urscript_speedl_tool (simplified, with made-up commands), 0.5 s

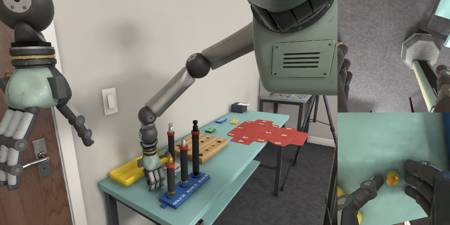R -96 542 844, 0 100 0, 58 0 -82, 31, tips 0 -25 145, 23 23 146, 0 24 146, -23 23 146. L -206 156 345, 0 100 0, 48 0 88, 126, tips 0 76 145, 23 -74 147, 0 -74 147, -23 -74 147. Base. Camera 524, -1 26 97, 100 4 0

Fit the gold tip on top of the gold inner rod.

right: speedl(in_tool([0.002, -0.001, 0.000, 0.00, 0.00, 0.00]), a=5)
right: rq_move(238)
right: set_thumb([0.000, 0.025, -0.006])
right: set_index([0.000, -0.016, -0.002])
right: set_middle([0.000, -0.015, -0.002])
right: set_ring([0.000, -0.016, -0.002])
left: speedl(in_tool([0.000, 0.000, 0.000, 0.00, 0.00, 0.00]), a=5)
left: rq_move(0)
left: set_thumb([0.000, 0.000, 0.000])
left: set_index([0.000, 0.000, 0.000])
left: set_middle([0.000, 0.000, 0.000])
left: set_ring([0.000, 0.000, 0.000])
set_base([0.000, 0.000, 0.000])
